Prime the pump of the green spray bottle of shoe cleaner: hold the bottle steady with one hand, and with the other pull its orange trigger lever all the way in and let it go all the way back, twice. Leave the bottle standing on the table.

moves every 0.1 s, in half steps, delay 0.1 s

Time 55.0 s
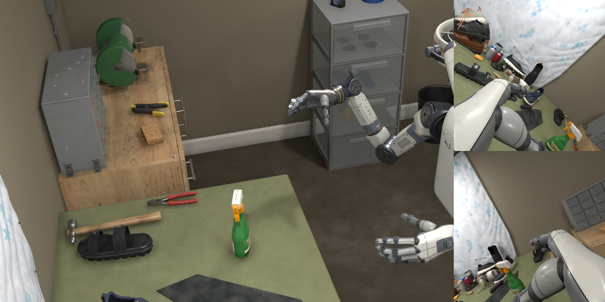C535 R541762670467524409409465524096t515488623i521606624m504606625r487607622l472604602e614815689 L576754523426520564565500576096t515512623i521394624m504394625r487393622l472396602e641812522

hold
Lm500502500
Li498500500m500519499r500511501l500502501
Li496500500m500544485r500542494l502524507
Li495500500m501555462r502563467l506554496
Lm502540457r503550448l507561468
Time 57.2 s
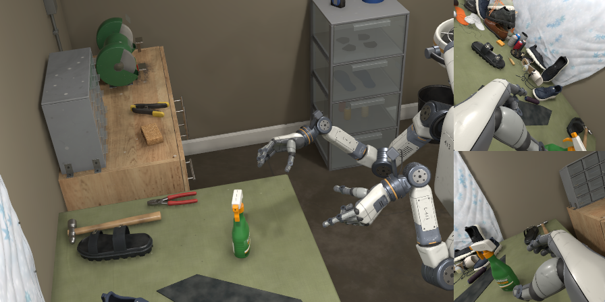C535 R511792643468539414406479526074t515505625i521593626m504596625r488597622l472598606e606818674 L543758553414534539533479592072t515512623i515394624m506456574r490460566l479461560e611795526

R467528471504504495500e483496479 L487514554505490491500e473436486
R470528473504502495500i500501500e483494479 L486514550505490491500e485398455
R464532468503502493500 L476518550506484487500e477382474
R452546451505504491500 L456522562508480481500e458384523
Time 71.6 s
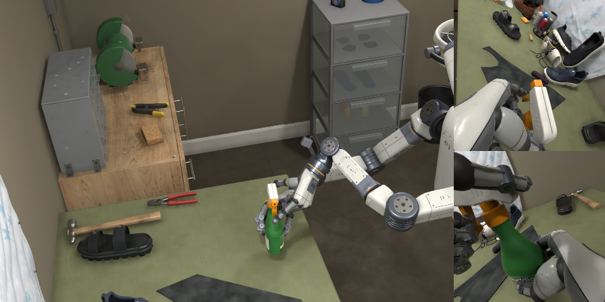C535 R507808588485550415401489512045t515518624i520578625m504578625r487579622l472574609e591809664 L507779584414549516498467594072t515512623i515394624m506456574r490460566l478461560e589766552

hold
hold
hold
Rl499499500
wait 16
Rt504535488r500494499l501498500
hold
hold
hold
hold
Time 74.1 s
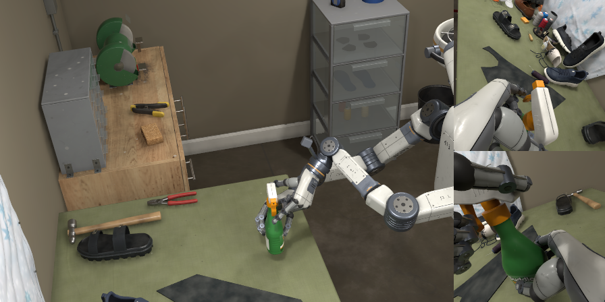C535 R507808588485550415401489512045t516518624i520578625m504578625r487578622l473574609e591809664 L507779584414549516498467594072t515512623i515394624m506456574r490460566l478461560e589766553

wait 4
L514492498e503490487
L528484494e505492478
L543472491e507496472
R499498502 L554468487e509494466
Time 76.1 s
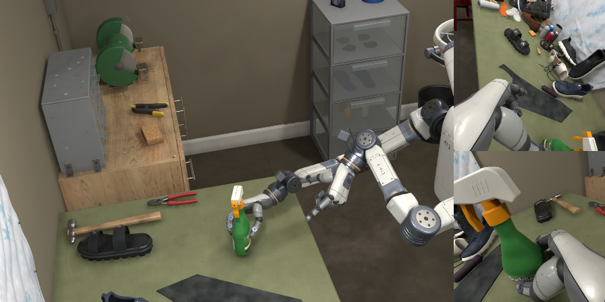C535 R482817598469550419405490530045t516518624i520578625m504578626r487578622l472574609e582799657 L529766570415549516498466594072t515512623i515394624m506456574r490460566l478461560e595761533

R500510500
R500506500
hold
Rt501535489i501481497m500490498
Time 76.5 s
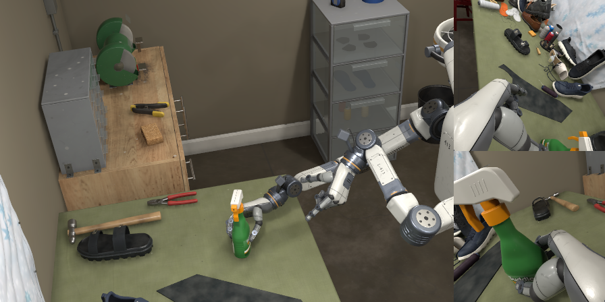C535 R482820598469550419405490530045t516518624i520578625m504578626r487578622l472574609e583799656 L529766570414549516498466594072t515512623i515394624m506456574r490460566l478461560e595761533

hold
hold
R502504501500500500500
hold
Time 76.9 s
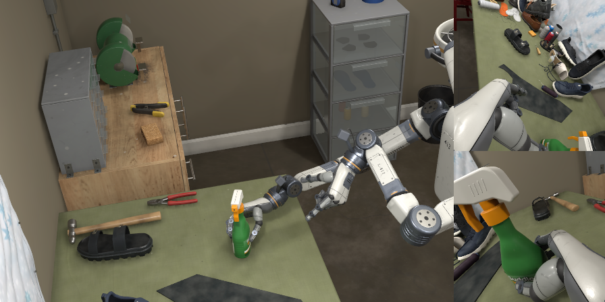C535 R482820598469550419405490530045t516518624i522578626m504578626r487578622l473574609e583799656 L529766570414549516498466594072t515512623i515394624m506456574r490460566l478461560e595761533

hold
hold
hold
hold
hold
hold
Rt500536489r501495499
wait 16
R500500500t499519496i499490498m500495499r500497500l501500500
R500498500t501500500i500499500m500499500r500499500l500500501
Rt500498500i500502500m500502500r500502500l500502500
R500498500t500496500i501504500m500504500r500504500l500504500
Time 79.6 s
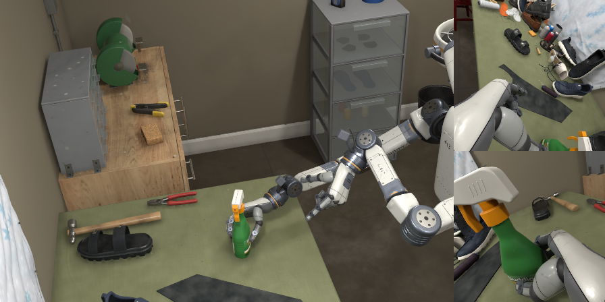C535 R482820598468550419405490530047t516516624i522578625m504579626r487578622l473574609e583799657 L529766570414549516498466594072t515512623i515394624m506456574r490460566l478461560e595761533

Rt500489500i500510500m500510500r500510500l500513499
R500496500t499478499i500521499m500521499r500521500l500518498
R506494512t499475498i499523498m500523499r500524499l500521494
R510490529i499516498l500514495
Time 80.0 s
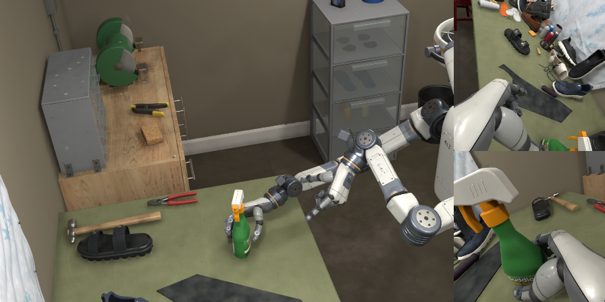C535 R482820598469550419405490530071t516504625i522590626m504590626r487590622l473587609e583799657 L529766570414549516498466594072t515512623i515394624m506456574r490460566l478461560e595761533

R517484547t500493499m500507500r500507499l499510495 L500500500
R524478560
R528476571
R529474572l499503498
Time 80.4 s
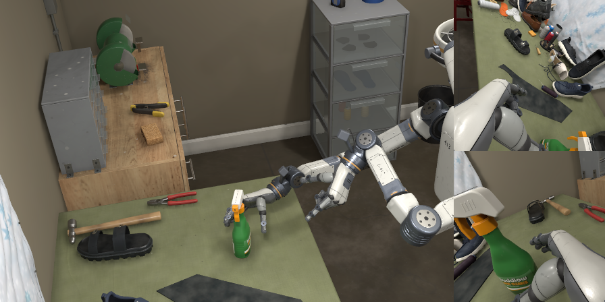C535 R486817607468550419405490531096t515487623i521606624m504606625r487607621l473602604e586802666 L529766570414549516498466594072t515512623i515394624m506456574r490460566l478461560e595761533

R526476567500498500500
R522478559
R518484545e518500538
R513488531
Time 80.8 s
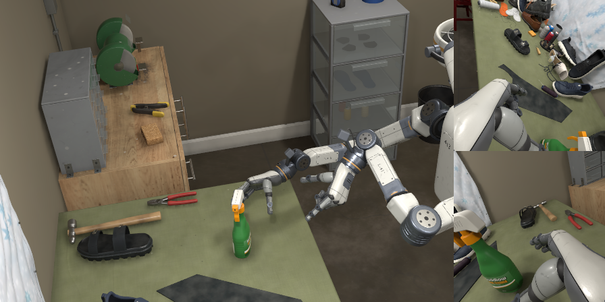C535 R492811622469550419405489530096t515488623i521606624m504606625r487607621l473601604e591803681 L529766570414549516498466594072t515512623i515394624m506456574r490460566l478461560e595761533

R506494518
hold
R500500500
hold
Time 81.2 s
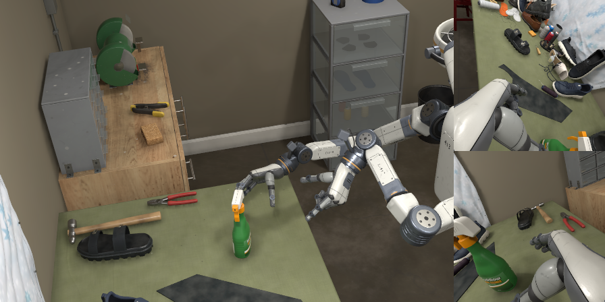C535 R493810627469550419405490530096t515488623i521606624m504606625r487607621l473601604e593803684 L529766570414549516498466594072t515512623i515394624m506456574r490460566l478461560e595761533

hold
hold
hold
hold
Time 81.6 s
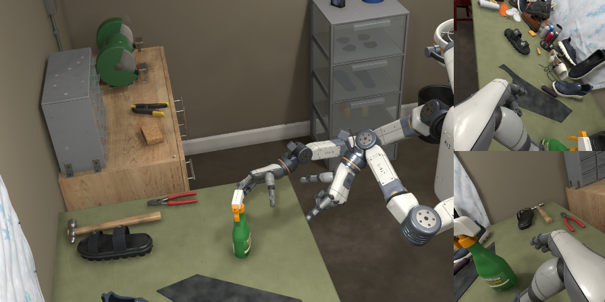C535 R493810627469550419405490530096t515488623i521606624m504606625r487607621l473601604e593803684 L529766570414549516498466594072t515512623i515394624m506456574r490460566l478461560e595761533

hold
hold
hold
hold
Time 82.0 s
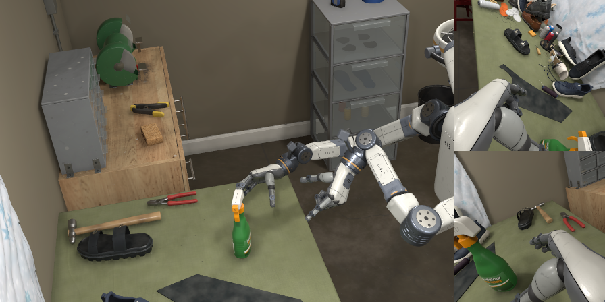C535 R493810627469550419405490530096t515488623i521606624m504606625r487607621l473601604e593803684 L529766570414549516498466594072t515512623i515394624m506456574r490460566l478461560e595761533

done
